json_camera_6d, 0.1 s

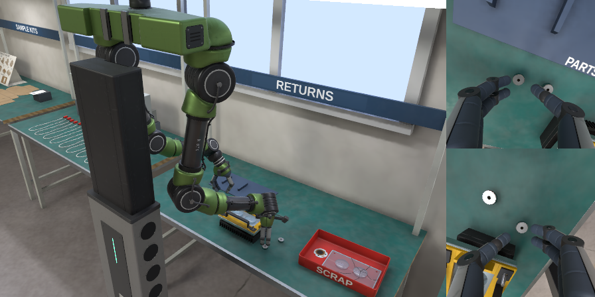R 177 374 1528, 0 89 46, -17 45 -88, 33, tips 0 -25 146, 12 25 146, -12 25 147. L -4 208 1855, 0 89 45, 91 19 -38, 32, tips 0 25 145, 12 -24 146, -12 -24 146. Base. Camera 1862, 0 -89 -45
{"right": {"position": [0.177, 0.374, 1.528], "rotation": [0.985, 0.077, -0.152, -0.170, 0.450, -0.877], "gripper": 0.033, "thumb": [0.000, -0.025, 0.146], "index": [0.012, 0.025, 0.146], "middle": [-0.012, 0.025, 0.147]}, "left": {"position": [-0.004, 0.208, 1.855], "rotation": [0.423, -0.408, 0.809, 0.906, 0.187, -0.379], "gripper": 0.032, "thumb": [0.000, 0.025, 0.145], "index": [0.012, -0.024, 0.146], "middle": [-0.012, -0.024, 0.146]}, "base": [0.000, 0.000, 0.000]}

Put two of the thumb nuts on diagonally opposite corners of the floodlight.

{"right": {"position": [0.177, 0.380, 1.531], "rotation": [0.986, 0.073, -0.151, -0.168, 0.450, -0.877], "gripper": 0.032, "thumb": [0.000, -0.025, 0.145], "index": [0.012, 0.025, 0.146], "middle": [-0.012, 0.025, 0.147]}, "left": {"position": [-0.005, 0.214, 1.857], "rotation": [0.423, -0.412, 0.807, 0.906, 0.188, -0.379], "gripper": 0.033, "thumb": [0.000, 0.026, 0.145], "index": [0.012, -0.024, 0.147], "middle": [-0.012, -0.024, 0.146]}, "base": [0.000, 0.000, 0.000]}
